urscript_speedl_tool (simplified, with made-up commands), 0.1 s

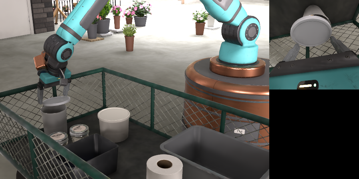R -328 446 1139, -25 94 25, -71 0 -70, 102. Camera 603, 0 34 94, 100 1 0

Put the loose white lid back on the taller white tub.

speedl(in_tool([0.000, 0.009, 0.042, 0.08, -0.03, 0.11]), a=5)
rq_move(29)
